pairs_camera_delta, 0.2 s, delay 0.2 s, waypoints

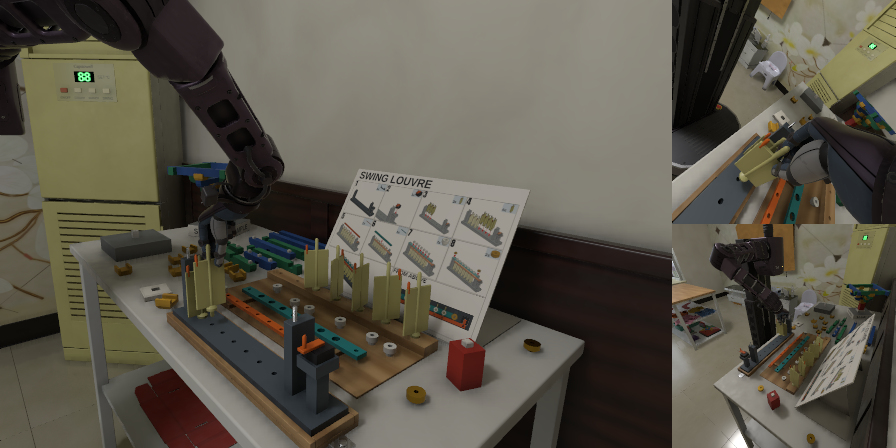R -203 60 684, -5 97 25, -75 -20 64, 0, tips 12 34 105, 19 47 105, 5 44 106, -9 36 47, -18 35 43. Base. Camera 1143, 2 -97 -23

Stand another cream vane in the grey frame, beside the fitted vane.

position x=+0 y=+10 z=+2 rotation rx=+0.4 ry=-2.0 rz=-0.1 grip=+1 thumb thumb_x=+1 thumb_y=+15 thumb_z=-6 index index_x=+0 index_y=-5 index_z=-2 middle middle_x=-1 middle_y=-8 middle_z=-4 ring ring_x=+1 ring_y=-1 ring_z=+1 little little_x=+1 little_y=-1 little_z=+0 | base forward=+0 left=+0 turn_left=+0.0
